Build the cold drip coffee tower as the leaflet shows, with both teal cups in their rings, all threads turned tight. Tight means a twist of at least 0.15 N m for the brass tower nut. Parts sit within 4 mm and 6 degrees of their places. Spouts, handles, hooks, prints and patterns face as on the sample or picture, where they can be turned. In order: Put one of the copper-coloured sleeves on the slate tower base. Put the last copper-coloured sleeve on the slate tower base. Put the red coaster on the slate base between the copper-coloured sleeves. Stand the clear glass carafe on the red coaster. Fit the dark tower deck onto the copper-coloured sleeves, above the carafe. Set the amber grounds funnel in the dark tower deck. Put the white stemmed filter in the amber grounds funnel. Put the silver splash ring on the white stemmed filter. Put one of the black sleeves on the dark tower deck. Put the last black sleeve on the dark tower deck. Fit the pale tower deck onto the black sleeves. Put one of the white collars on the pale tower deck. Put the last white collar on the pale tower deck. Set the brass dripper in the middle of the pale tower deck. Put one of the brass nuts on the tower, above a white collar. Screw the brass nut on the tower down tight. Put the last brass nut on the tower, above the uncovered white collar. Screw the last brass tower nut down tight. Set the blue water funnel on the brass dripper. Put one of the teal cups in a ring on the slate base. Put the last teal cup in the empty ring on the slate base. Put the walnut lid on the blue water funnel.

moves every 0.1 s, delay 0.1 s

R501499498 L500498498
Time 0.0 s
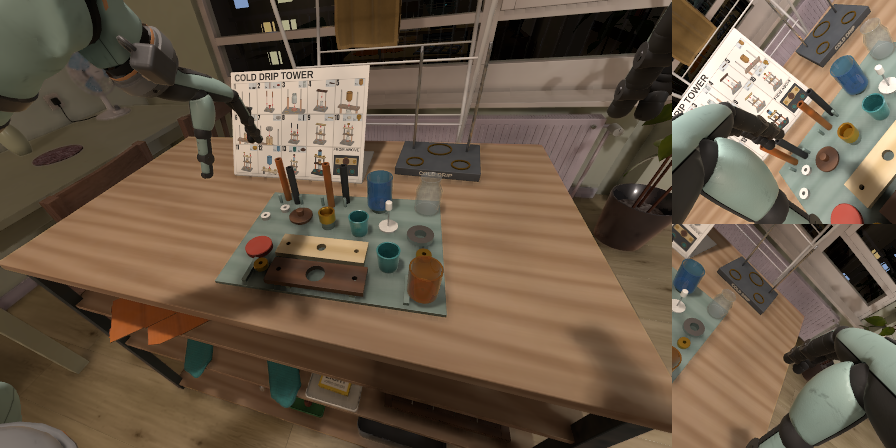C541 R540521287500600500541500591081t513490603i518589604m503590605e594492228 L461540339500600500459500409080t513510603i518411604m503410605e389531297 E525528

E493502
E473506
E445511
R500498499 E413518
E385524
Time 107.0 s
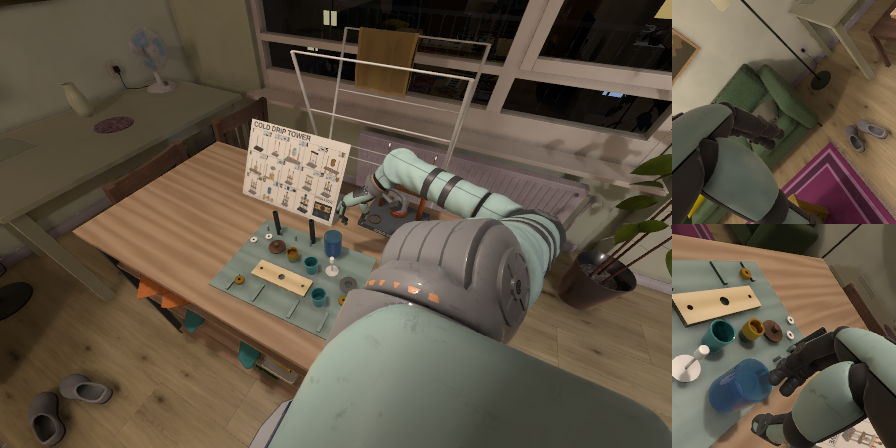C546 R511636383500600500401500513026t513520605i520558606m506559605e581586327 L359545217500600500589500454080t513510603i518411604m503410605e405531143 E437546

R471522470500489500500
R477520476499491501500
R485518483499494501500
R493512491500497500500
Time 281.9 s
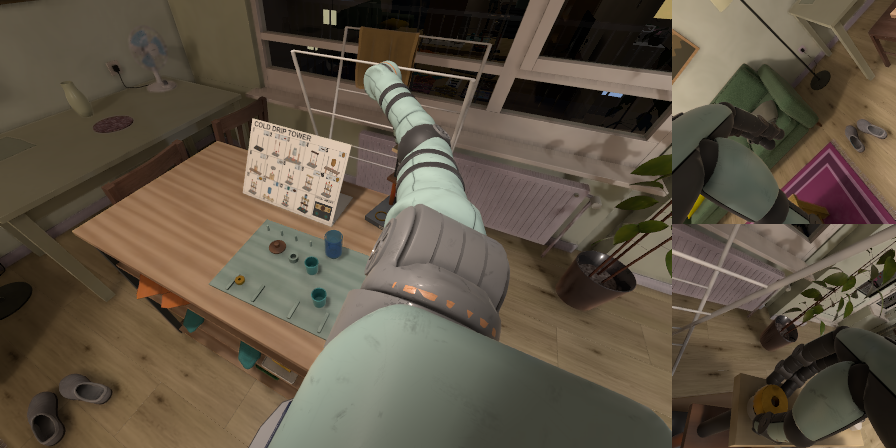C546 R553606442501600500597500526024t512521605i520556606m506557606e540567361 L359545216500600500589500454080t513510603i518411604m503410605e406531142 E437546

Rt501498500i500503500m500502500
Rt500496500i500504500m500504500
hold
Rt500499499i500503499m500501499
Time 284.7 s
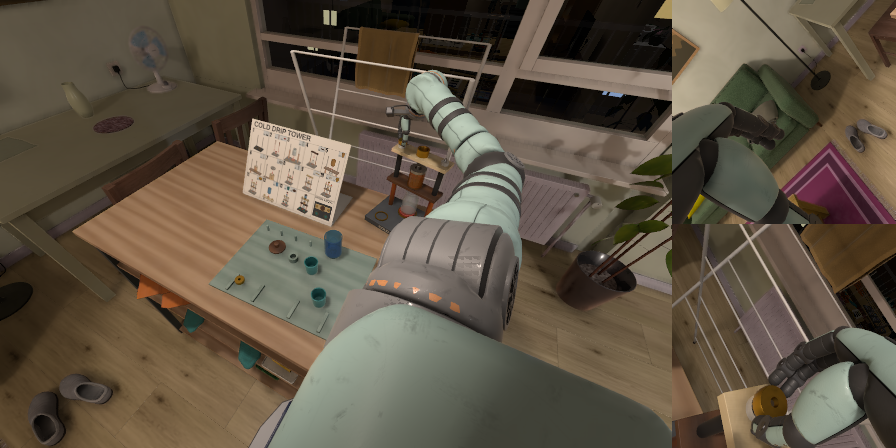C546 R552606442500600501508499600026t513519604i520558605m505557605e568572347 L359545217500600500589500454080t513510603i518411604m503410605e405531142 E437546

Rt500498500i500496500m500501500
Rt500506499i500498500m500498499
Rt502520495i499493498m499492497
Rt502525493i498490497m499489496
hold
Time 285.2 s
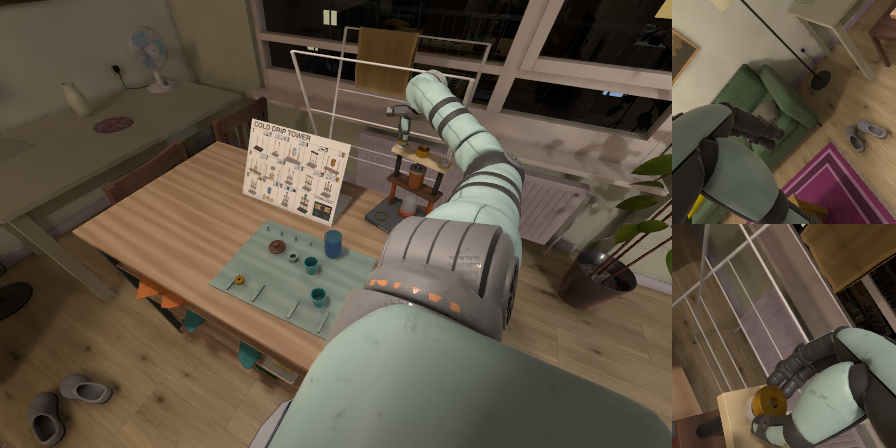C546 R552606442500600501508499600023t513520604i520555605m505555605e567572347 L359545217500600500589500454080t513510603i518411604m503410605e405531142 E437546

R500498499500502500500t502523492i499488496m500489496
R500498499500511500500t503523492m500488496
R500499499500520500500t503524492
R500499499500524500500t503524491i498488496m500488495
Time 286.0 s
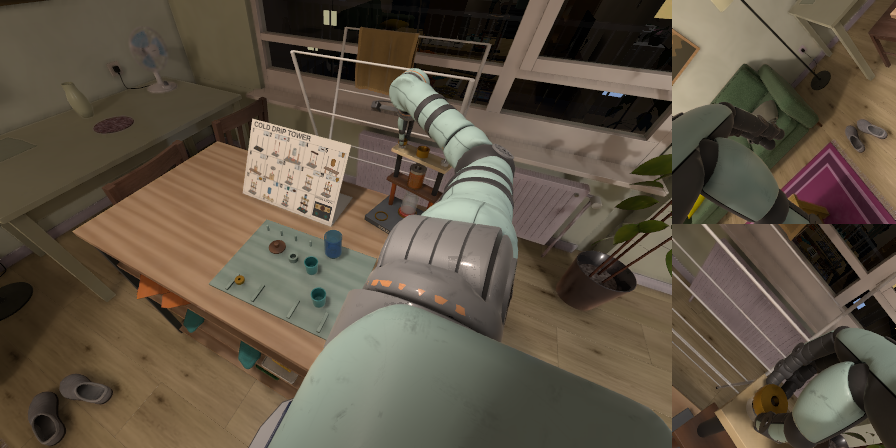C546 R552606442500600500550500586020t512522604i521555605m505555605e563570351 L359545217500600500589500454080t513510603i518411604m503410605e405531142 E437546

R500499499500525500500
R500499499500526500500
R500499499500526500500
R500499499500525500500
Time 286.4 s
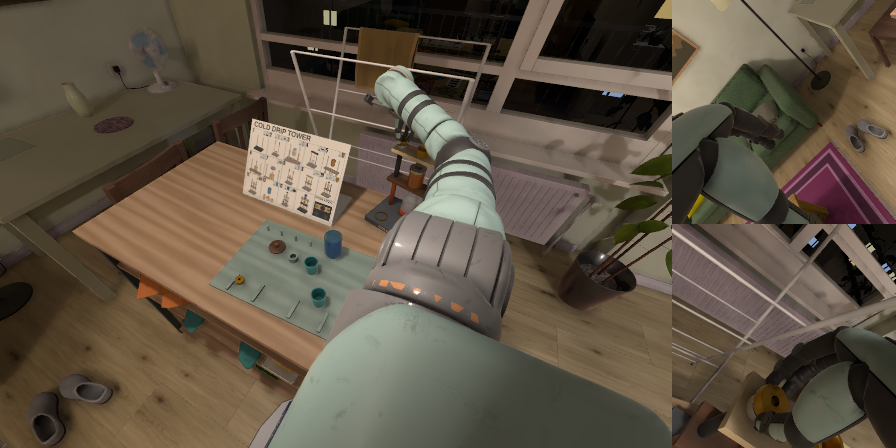C546 R552606442500600500579500561020t512522604i521554605m505555605e554570356 L359545217500600500589500454080t513510603i518411604m503410605e405531142 E437546

R500499499500524500500t504524491i497488496m499488495
R500499499500518500500t502508498i499496499m500496499
R500499498500511500500t501499500i500501500m501500500
R500499498500506500500t501499500i500501500m500501500
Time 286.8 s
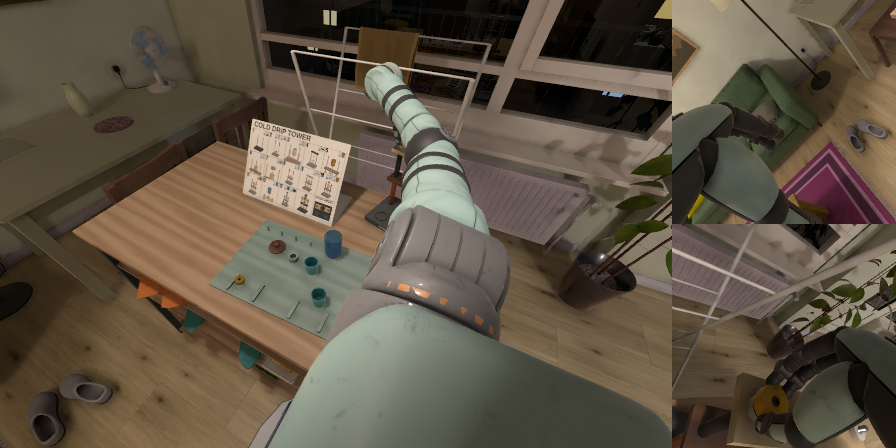C546 R552606442501600500595499531021t511522604i521555605m505556605e542568361 L359545217500600500589500454080t513510603i518411604m503410605e405531142 E437546

R501499498t501498500i500501500m500501500
Rt501498500i500502500m500501500
Rt501496500i500505500m500504500
Rt501497500
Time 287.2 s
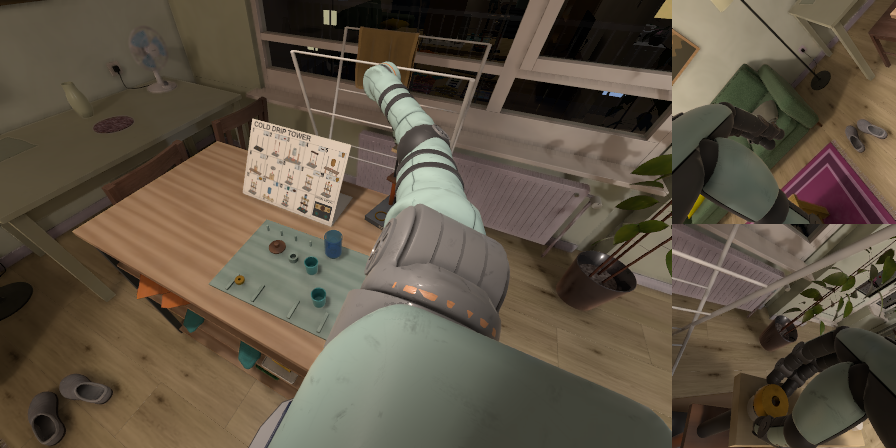C546 R552606442501600500597499526026t511519604i521557605m506558605e540567361 L359545217500600500589500454080t513510603i518411604m503410605e405531142 E437546

Rt501499500i499502500m500502500
R500498499500498501500i499501500
R501498499500488501500
R501497498500478500500
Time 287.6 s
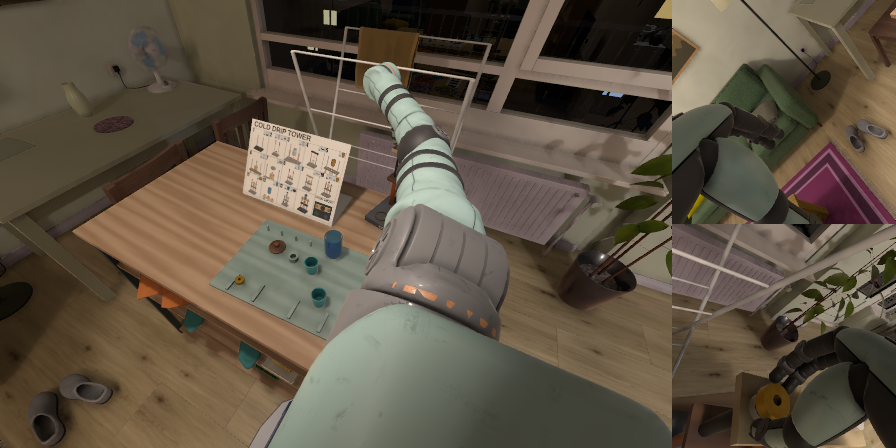C546 R552606442500600500596500527032t512517604i520561605m506561605e540567361 L359545217500600500589500454080t513510603i518411604m503410605e405531142 E437546

R501497497500473500500
R501497498500473500500
R501497498500473500500e529497487
R500498499500472501500
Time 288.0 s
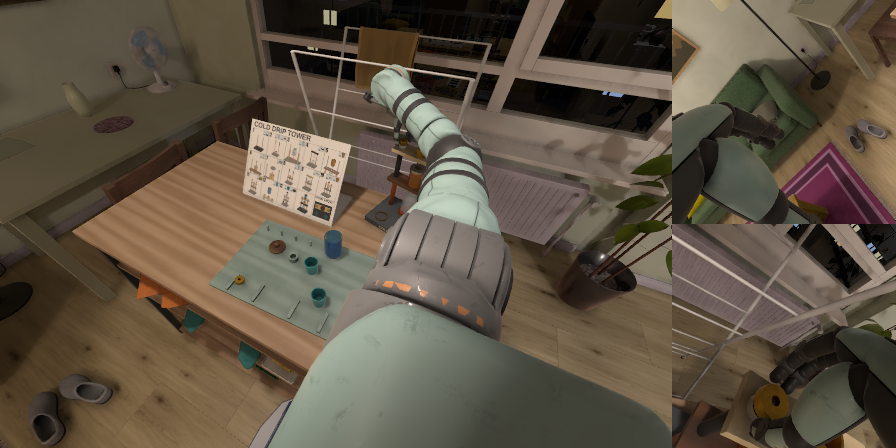C546 R552606442501600500583500556032t513517604i520561605m506561605e554569356 L359545216500600500589500454080t513510603i518411604m503410605e405531142 E437546

R500498499500473501500
R500498499501473500500
R500498498500473500500
R501498498500475501500
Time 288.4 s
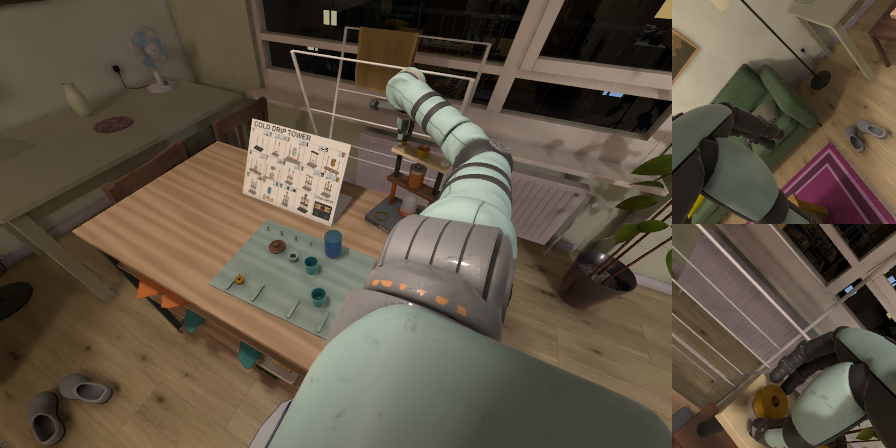C546 R552606442501600500548499588032t513517604i520561605m506561605e564569351 L359545217500600500589500454080t513510603i518411604m503410605e405531142 E437546

R501498499500484501500
hold
hold
Rt500503500i500498500m500497500
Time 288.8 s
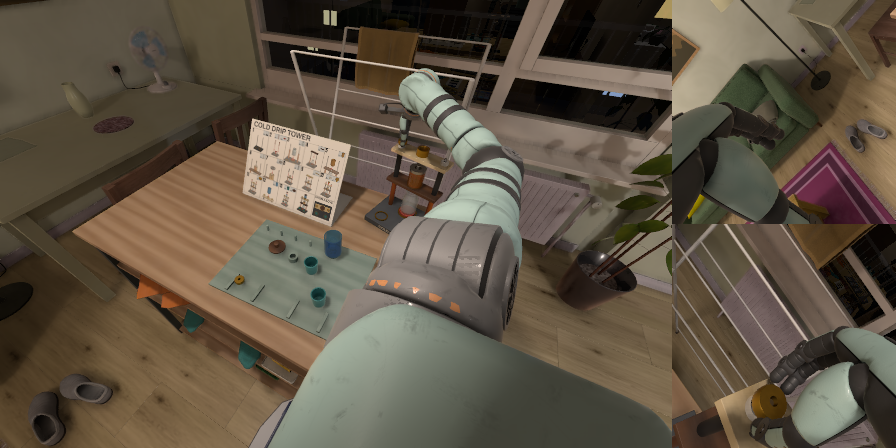C546 R552606442500600500525500597032t513517604i520561605m506561605e567570349 L359545217500600500589500454080t513510603i518411604m503410605e405531142 E437546

Rt500505500i500495500m500494500
hold
Rt500499500i500495500m500494500
Ri500495500m500499499
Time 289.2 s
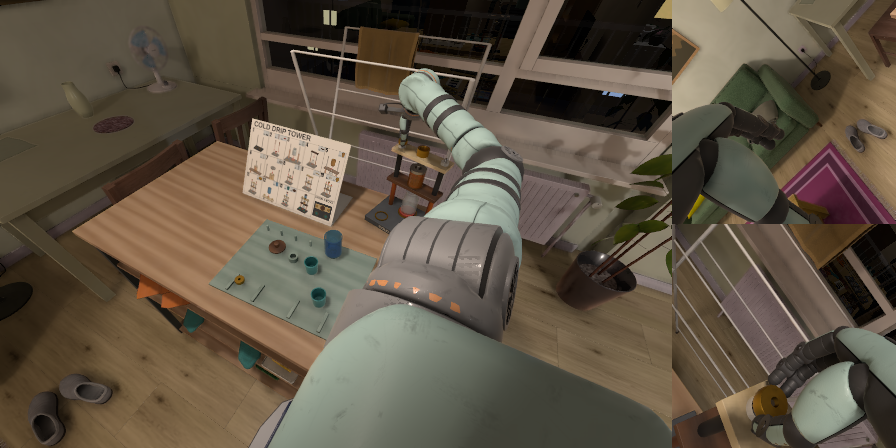C546 R552606442500600500526500597025t513520604i520557605m506557606e567570348 L359545217500600500589500454080t513510603i518411604m503410605e405531142 E437546

Rt500501500i500499500m500498499
Rt501513497i499495498m499493497
Rt502525492i498490496m499487495
R500497498501502500500
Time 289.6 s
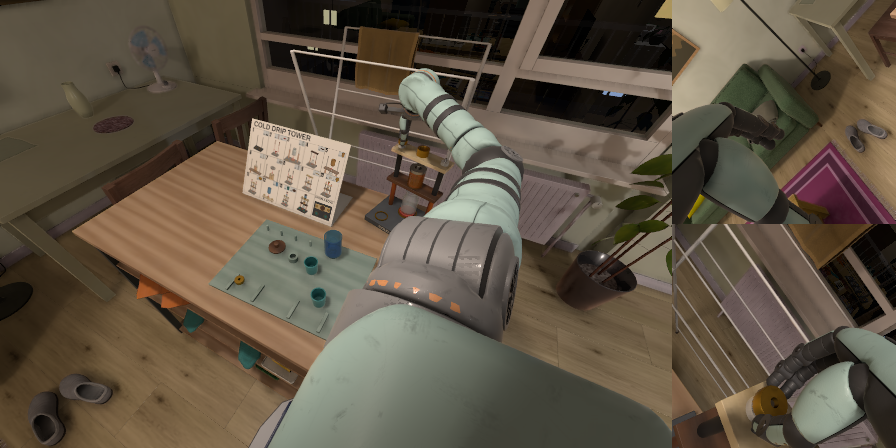C546 R552606442500600500526500597022t513521604i520555605m505555605e567570348 L359545217500600500589500454080t513510603i518411604m503410605e405531142 E437546

R500498498500511500500i499490497
R501498498500520500500t502522493
R500498498500525500500m500487495
R500498498500526499500t504522493i498490497
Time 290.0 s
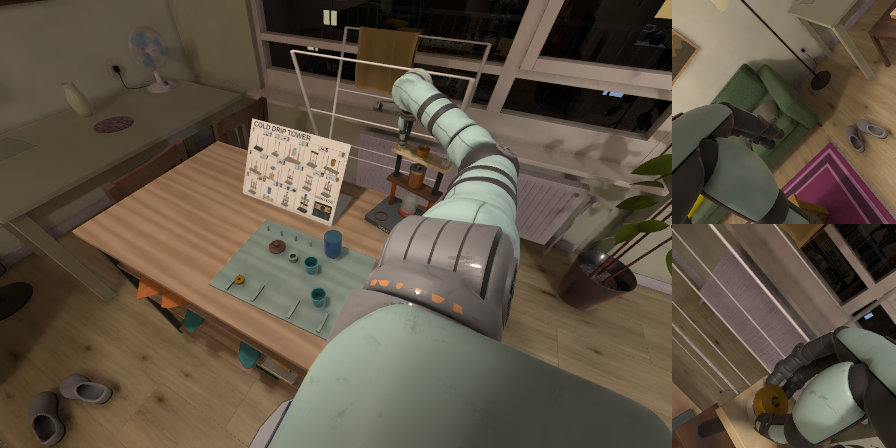C546 R552606442500600500545500589020t511522604i521554605m505555605e565570350 L359545217500600500589500454080t513510603i518411604m503410605e405531142 E437546

R501498498500526500500t505525490i497488496m499485493
R501499498500526500500t507528489i497487496m499483493
R501499498500525500500t508530487i497486495m499482492
R501498498500525500500
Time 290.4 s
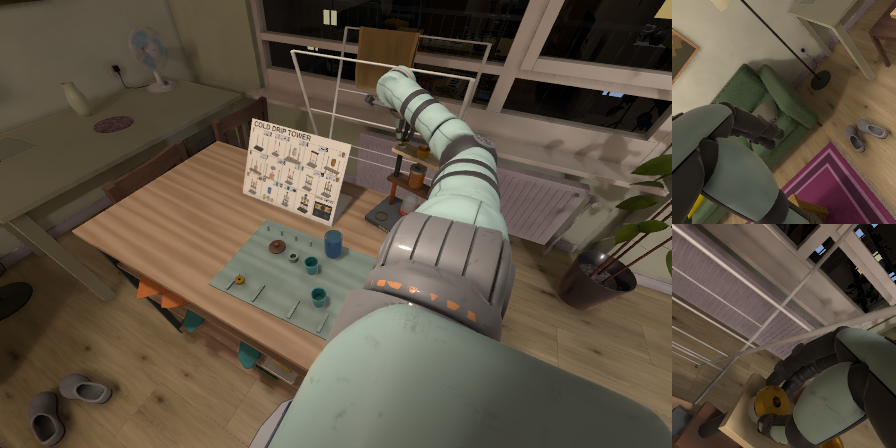C546 R552606442500600500576500565020t509523604i521553605m506556605e558569354 L359545217500600500589500454080t513510603i518411604m503410605e405531142 E437546

R501498498500526500500
R500499498500525500500t507523492i498490496m498486494
R500499498500519500500t503508498i499497499m499495498
R500499497500512500500t502499500i500501500m499500500
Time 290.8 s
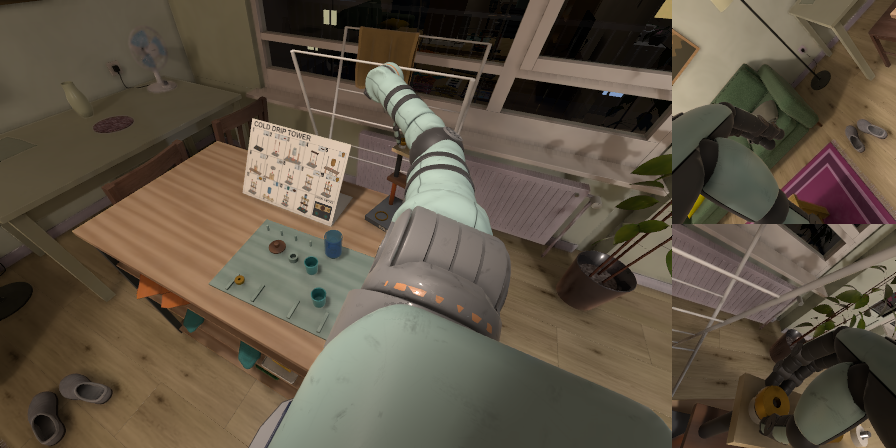C546 R552606442500600500594500534019t507523604i521553604m507556606e545568359 L359545217500600500589500454080t513510603i518411604m503410605e405531142 E437546

R501499497500506500500t502498500i500502500m500501500
Rt502498500i499502500m500501500
R501498497t502498500i499502500m500501499
Rt502496500i499505500m500504499
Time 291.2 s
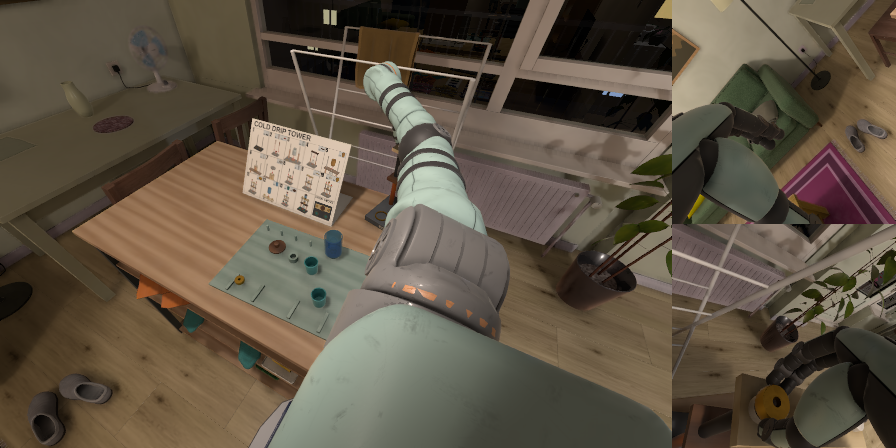C546 R552606442500600500596500526025t508520603i521556605m507558606e541567361 L359545216500600500589500454080t513510603i518411604m503410605e405531142 E437546

Rt503497501i499505501m499503500
Rt503498501
R500498499500498500500t502500501
R500498499500487500500m499500500
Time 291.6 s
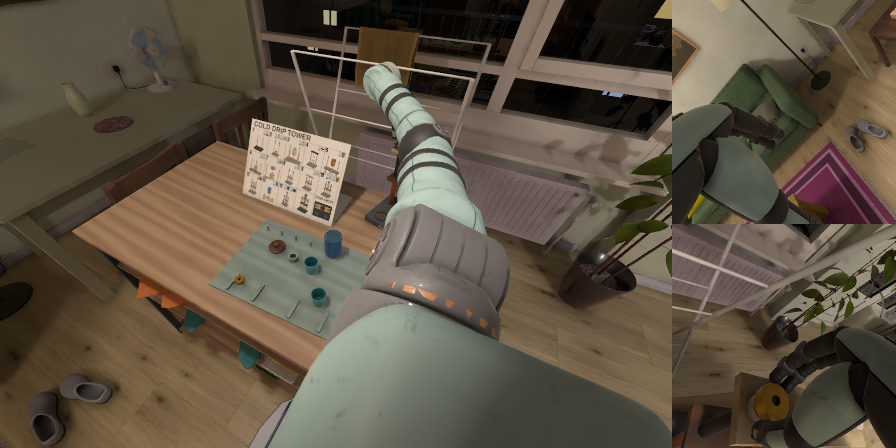C546 R552606442500600500596500527032t511517604i520561606m506561605e540567361 L359545217500600500589500454080t513510603i518411604m503410605e405531142 E437546

R501497498500476500500t501501500
R502497497500471501500
R501497498500469501500
R500497498500469500500
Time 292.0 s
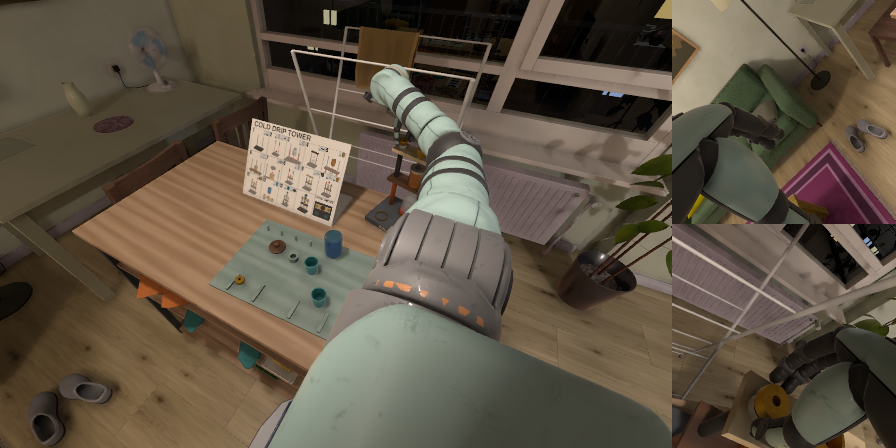C546 R552606442500600500581500559031t512518604i520561606m505561605e553568357 L359545216500600500589500454080t513510603i518411604m503410605e405531142 E437546

R500497499500472500500
R500497499500483501500
R500498499500494501500
hold
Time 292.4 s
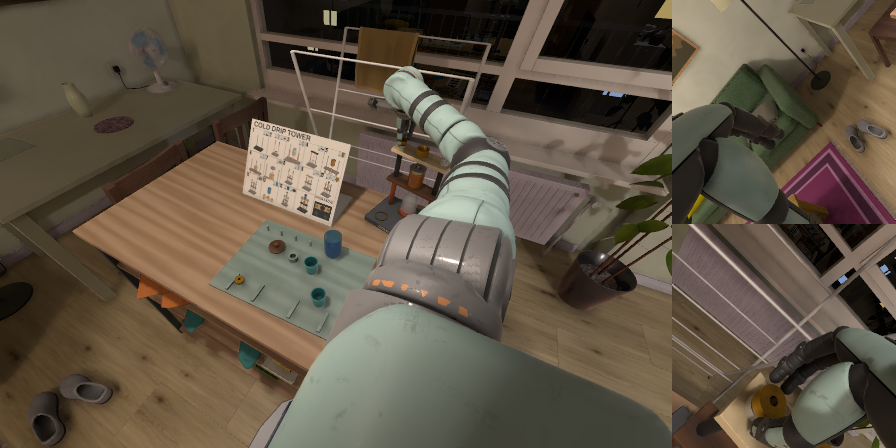C546 R552606442500600500557500582031t512518604i520561606m505561605e562568352 L359545217500600500589500454080t513510603i518411604m503410605e405531142 E437546

Rt500502500i500495500m500497500
Rt500505500i500493500m500495500
Ri500493500m500495500
Rt500502500i500493499m500494500
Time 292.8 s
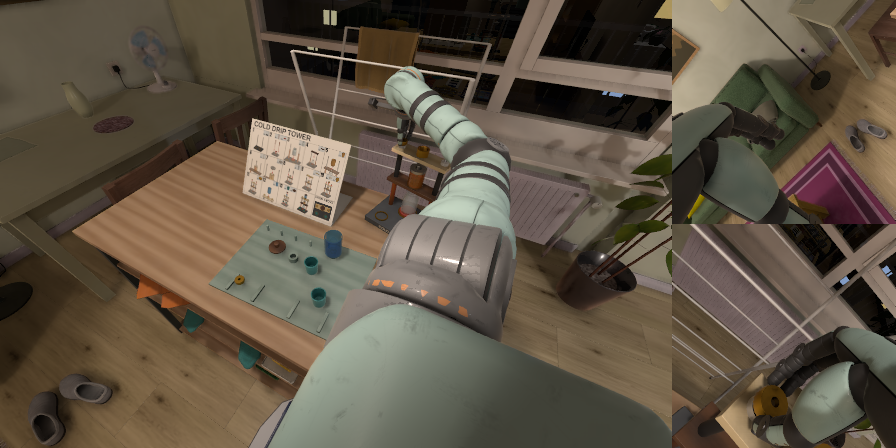C546 R552606442500600500557500582026t512520604i520557606m505559606e562569352 L359545217500600500589500454080t513510603i518411604m503410605e405531142 E437546

Ri500497499m500499500
Rt501514496i499491497m500494497
Rt503528490i498485495m499488494
Rt505537483i497481493m499483492
R500497498501501500500t504533485i497483493m499485493
R500498498501509500500t504525491i497487496m500489496
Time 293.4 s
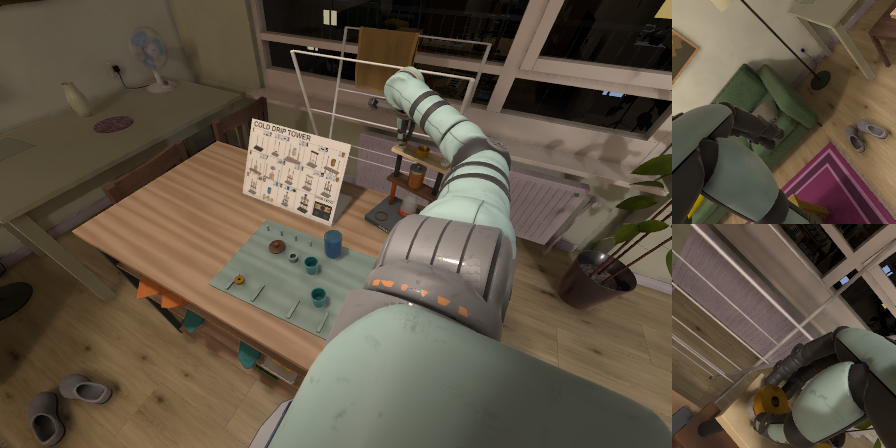C546 R552606442500600500557500582020t512522604i521554605m505555605e562569352 L359545217500600500589500454080t513510603i518411604m503410605e405531142 E437546

R501498499500517500500i496487495m500489495
R501498499500520500500t505526490i496486495m500487495
R500499498500521500500t507530487i496484494m499486494
R501499498500521500500t509533485i496482493m499483492
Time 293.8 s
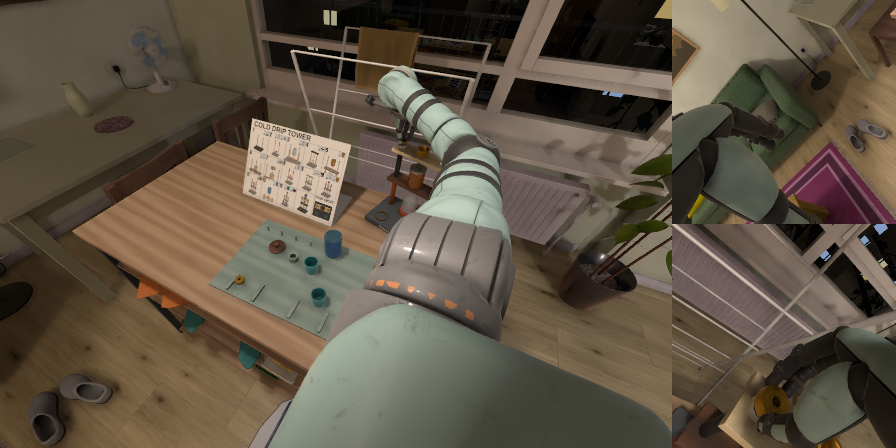C546 R552606442500600500573500569020t509523604i521554605m505556605e558568354 L359545217500600500589500454080t513510603i518411604m503410605e405531142 E437546

R502499497500521500500t510533484m499481491
R502498497500521500500
R501498497500520500500t509526490i498488496m500485494
R501499497500516500500t504509498i500497499m501494498
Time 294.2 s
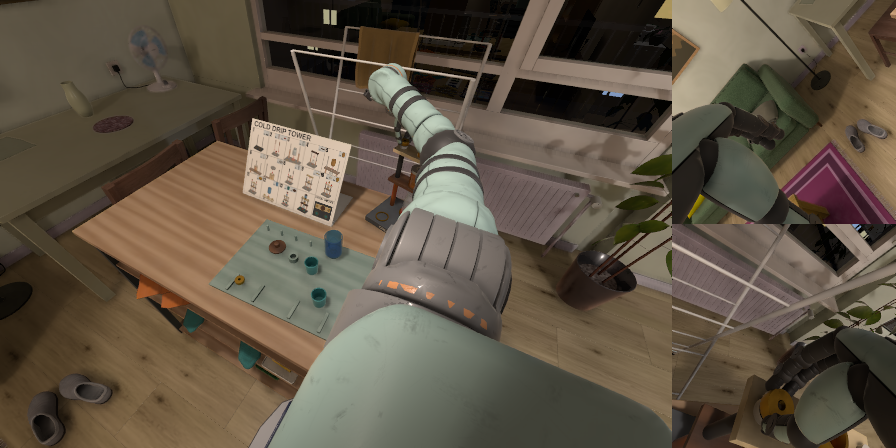C546 R552606442500600500590500543018t507524603i519551605m504557605e549568358 L359545216500600500589500454080t513510603i518411604m503410605e405531142 E437546

R500499498500511500500t500499500i500501500m501500500
R500499498500506500500i500502500m500501500
Rt501499500i500502500m499501500
R500499497500501500500t501498500i500502500m499501500
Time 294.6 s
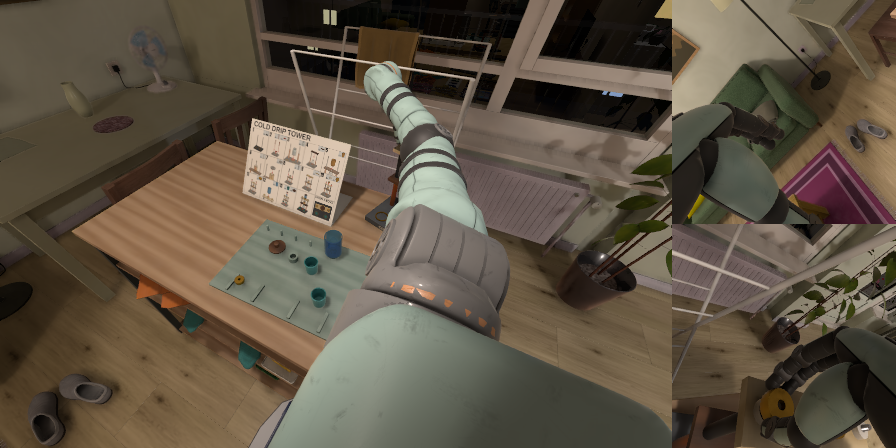C546 R552606442500600500596500527022t506522604i520553605m505559606e541567361 L359545216500600500589500454080t513510603i518411604m503410605e405531142 E437546

Rt502494500i500507500m500504500
Rt504495500i499508499m501504499
R500498498t504497501i500506500
Rt504500501i500502500m501499500
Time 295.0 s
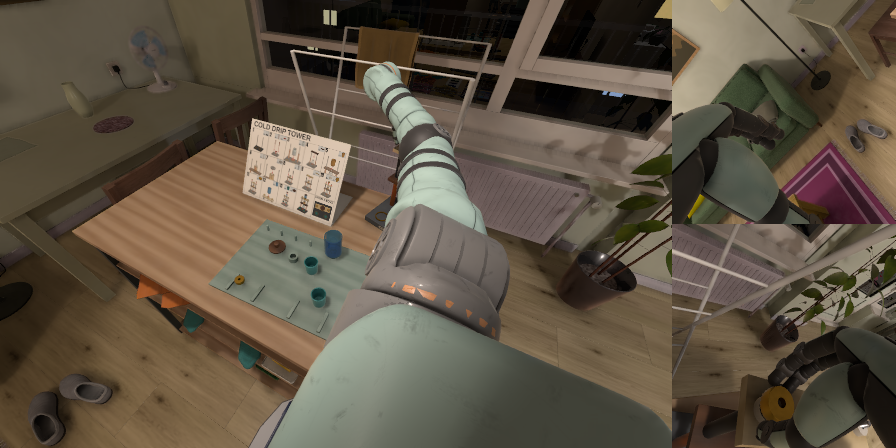C546 R552606442500600500597500526032t508518604i520559605m505563606e541567361 L359545216500600500589500454080t513510603i518411604m503410605e405531142 E437546

Rm500497500
Ri500499500e495506501
Re491511501
Re491510501
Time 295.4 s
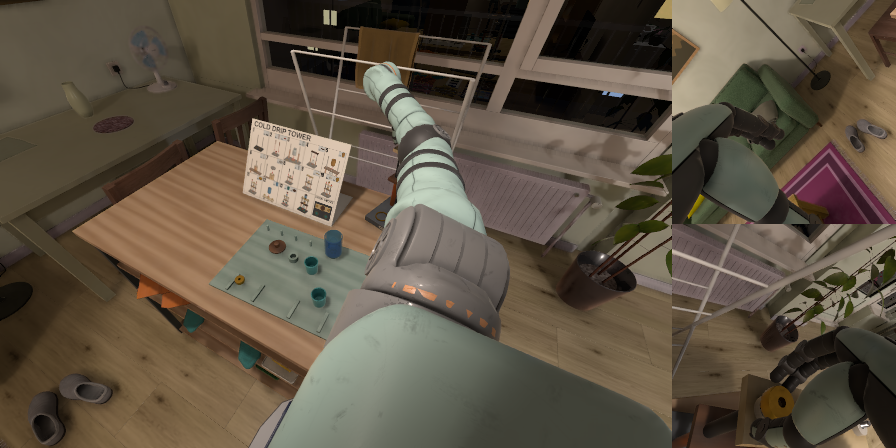C546 R552606442500600500597500526032t512517605i520562605m505562605e540568361 L359545217500600500589500454080t513510603i518411604m503410605e405531142 E437546

hold
hold
hold
R501492498
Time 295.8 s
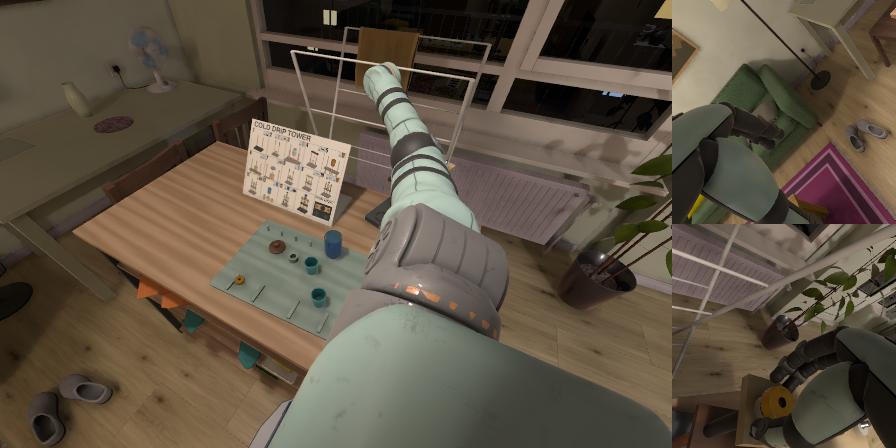C546 R552606442500600500597500526032t512517605i520561605m505562605e538571361 L359545217500600500589500454080t513510603i518411604m503410605e405531142 E437546

R501485498
R500477499
R500471499
R500474498
